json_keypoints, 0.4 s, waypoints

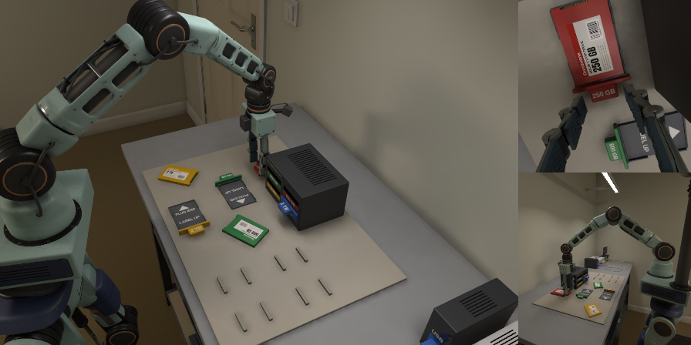R 539 295 53, 0 1 -100, 27 -96 -1, 55. Base. Camera 341 -728 846, 15 77 -62, 98 -19 1
{"arm": {"points": [538.6, 294.2, 173.0, 528.6, 331.2, 53.2, 548.9, 259.1, 52.7]}, "base": [0.0, 0.0, 0.000]}

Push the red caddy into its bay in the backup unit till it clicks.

{"arm": {"points": [538.5, 294.0, 157.1, 528.4, 331.0, 37.3, 548.7, 259.0, 36.8]}, "base": [0.2, 0.0, 0.000]}
